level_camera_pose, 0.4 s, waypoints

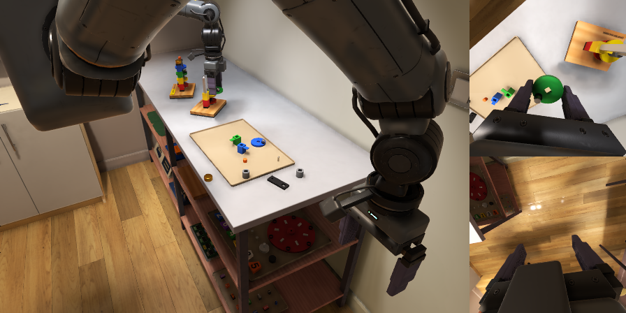R 201 427 328, 0 100 0, 43 0 -90, 94. L -93 517 1244, 1 100 0, 29 0 96, 57. Base. Camera 686, -2 57 82, 100 3 0
R550607332500600500543500410094 L477629561501600500529500596057 B500500500

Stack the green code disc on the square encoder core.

L470622589500600500485500599048
